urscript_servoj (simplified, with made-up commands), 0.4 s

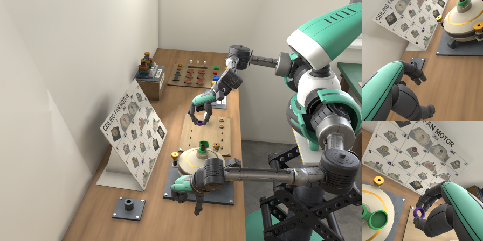R joints 102 10 -83 98 58 -102 95, 483 74 190, 0 0 -100, 98 -21 0, 17, tips 16 31 124, 24 62 125, 6 63 125, -10 42 56, -22 42 51. L joints 124 84 -115 77 122 -71 -58, 488 495 151, -1 1 -100, -70 72 1, 52, tips 15 -13 124, 23 -80 125, 6 -80 125, -10 -40 66, -21 -39 59. Torso joints 235. Base. Camera 456 1283 926, 7 -85 -52, -99 -10 3
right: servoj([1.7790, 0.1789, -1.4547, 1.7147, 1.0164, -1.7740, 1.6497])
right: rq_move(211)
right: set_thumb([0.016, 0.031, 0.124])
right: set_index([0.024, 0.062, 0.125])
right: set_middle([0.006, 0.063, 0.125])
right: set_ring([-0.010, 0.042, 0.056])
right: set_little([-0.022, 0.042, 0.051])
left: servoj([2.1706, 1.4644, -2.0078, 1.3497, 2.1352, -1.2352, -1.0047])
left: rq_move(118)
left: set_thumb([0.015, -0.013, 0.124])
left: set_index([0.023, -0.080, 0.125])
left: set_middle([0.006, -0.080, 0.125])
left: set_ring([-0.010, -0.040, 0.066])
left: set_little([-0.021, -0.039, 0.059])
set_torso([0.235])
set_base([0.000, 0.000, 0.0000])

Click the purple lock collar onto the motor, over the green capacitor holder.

right: servoj([1.8244, -0.0826, -1.5142, 1.4655, 1.0423, -1.7227, 1.6844])
right: rq_move(250)
right: set_thumb([0.018, 0.050, 0.117])
right: set_index([0.022, 0.052, 0.122])
right: set_middle([0.005, 0.054, 0.122])
right: set_ring([-0.011, 0.043, 0.056])
right: set_little([-0.021, 0.041, 0.051])
left: servoj([2.1728, 1.4653, -2.0066, 1.3516, 2.1340, -1.2369, -1.0022])
left: rq_move(117)
left: set_thumb([0.015, -0.014, 0.124])
left: set_middle([0.006, -0.081, 0.125])
left: set_little([-0.021, -0.039, 0.060])
